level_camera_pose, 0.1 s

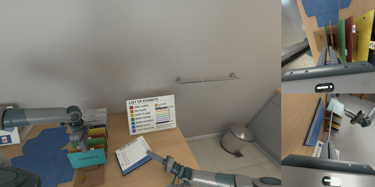R 53 761 368, -84 6 53, -11 -99 -6, 3. L -338 680 351, 3 98 -21, -16 21 96, 12. Base. Camera 853, 0 59 81, 100 0 0
R513690342416506553489401494003 L415670338503598479484521596012 B500500500

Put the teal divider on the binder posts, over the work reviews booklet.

R513695342416509553484402491000 L416676336503598479484521596012
